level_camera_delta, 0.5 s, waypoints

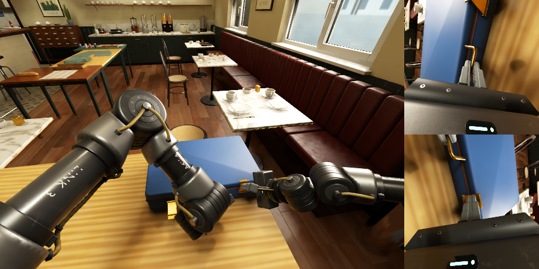R 160 529 404, -45 66 60, -11 -71 70, 0. L 26 547 373, 22 65 72, 11 72 -68, 8. Base. Head 4 36. Camera 638, 0 59 81, 100 0 0

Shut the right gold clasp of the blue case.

R501500497500501500501 L498504500498500502514 B501500500 E500501
